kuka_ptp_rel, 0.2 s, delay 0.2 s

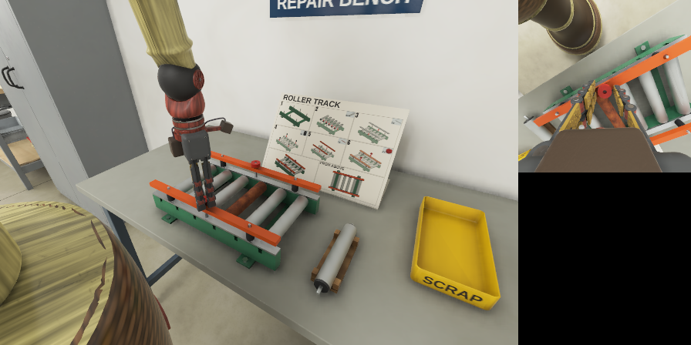R joints -28 13 44 107 0 15 -138, 399 198 128, 0 0 -100, 23 97 0, 37. Torso joints 380. Camera 174 -271 498, 56 64 -52, 74 -67 -3

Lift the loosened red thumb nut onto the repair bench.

PTP_REL {A1 -0.04, A2 -0.05, A3 0.08, A4 -0.06, A5 0.23, A6 0.11, A7 23.40}
